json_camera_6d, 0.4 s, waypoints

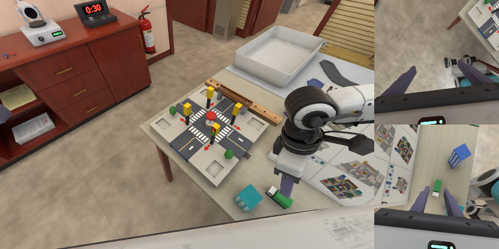R 282 166 426, 27 75 60, -66 60 -46, 44. L -366 -10 238, 0 60 80, 99 -10 8, 128. Base. Camera 1346, 0 -60 -80
{"right": {"position": [0.282, 0.166, 0.426], "rotation": [0.701, 0.273, -0.659, -0.661, 0.597, -0.455], "gripper": 0.044}, "left": {"position": [-0.366, -0.010, 0.238], "rotation": [-0.129, -0.791, 0.598, 0.992, -0.104, 0.077], "gripper": 0.128}, "base": [0.000, 0.000, 0.000]}

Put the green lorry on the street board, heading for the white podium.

{"right": {"position": [0.294, 0.208, 0.451], "rotation": [0.639, 0.311, -0.704, -0.726, 0.547, -0.417], "gripper": 0.044}, "left": {"position": [-0.366, -0.011, 0.238], "rotation": [-0.129, -0.791, 0.598, 0.992, -0.103, 0.078], "gripper": 0.128}, "base": [0.000, 0.000, 0.000]}
